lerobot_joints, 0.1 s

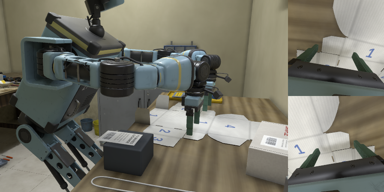R joints 119 29 -87 82 -93 89 -118, 592 -159 36, 0 2 -100, -17 -99 -2, 110. L joints 119 17 -85 62 86 -90 34, 644 121 39, -1 -4 -100, -17 -98 4, 110. Torso joints 312. Base. Camera 617 -1002 353, -24 94 -24, 97 25 0
{"right_j1.pos": 119.0, "right_j2.pos": 29.3, "right_j3.pos": -87.4, "right_j4.pos": 82.3, "right_j5.pos": -93.1, "right_j6.pos": 89.3, "right_j7.pos": -117.5, "right_grip.pos": 100, "left_j1.pos": 118.6, "left_j2.pos": 17.3, "left_j3.pos": -84.8, "left_j4.pos": 61.8, "left_j5.pos": 86.5, "left_j6.pos": -90.0, "left_j7.pos": 34.4, "left_grip.pos": 100, "t1.pos": 312.4, "forward.pos": 0.0, "left.pos": 0.0, "turn_left.pos": 0.0}

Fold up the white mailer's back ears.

{"right_j1.pos": 117.1, "right_j2.pos": 28.9, "right_j3.pos": -88.1, "right_j4.pos": 81.8, "right_j5.pos": -94.6, "right_j6.pos": 87.4, "right_j7.pos": -117.6, "right_grip.pos": 100, "left_j1.pos": 116.5, "left_j2.pos": 17.0, "left_j3.pos": -85.1, "left_j4.pos": 60.9, "left_j5.pos": 85.1, "left_j6.pos": -88.1, "left_j7.pos": 33.9, "left_grip.pos": 100, "t1.pos": 312.3, "forward.pos": 0.0, "left.pos": 0.0, "turn_left.pos": 0.0}
